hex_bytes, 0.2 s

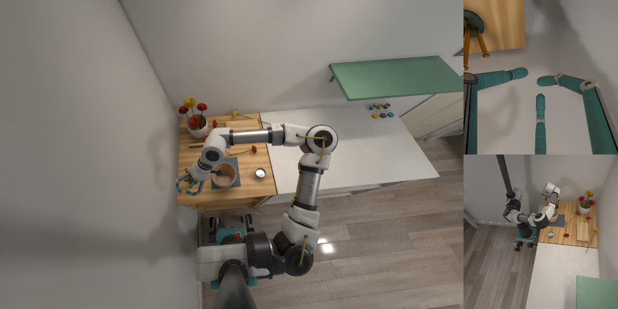R -205 714 142, -49 80 -34, -25 -51 -82, 26, tips 0 -29 199, 0 0 196, -25 14 199. Base. Camera 1744, 0 91 42, 100 0 0

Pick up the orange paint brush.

7FE7FC800800800800DA18008008008008008008008008007E2801800
